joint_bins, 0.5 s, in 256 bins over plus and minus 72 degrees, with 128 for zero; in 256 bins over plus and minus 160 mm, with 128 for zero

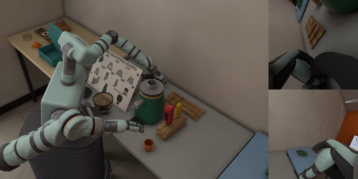R joints 88 137 -43 107 152 -63 44, 397 -403 525, 43 45 -78, 90 -21 37, 75, tips 13 -5 105, 18 83 106, 3 84 106. L joints 84 87 -99 94 73 -28 21, 576 446 40, 10 34 -94, -90 44 6, 42, tips 14 -11 105, 17 -67 105, 3 -66 105. Torso joints 173. Base. Camera 424 -966 1193, -2 75 -66, 100 3 1

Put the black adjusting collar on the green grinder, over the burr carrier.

128 128 128 128 128 128 128 239 128 128 128 128 128 128 128 128 128 126 131 129 126 193 137 33 88 128 128 128 128 128 128 128 128 128 128 128 128 128
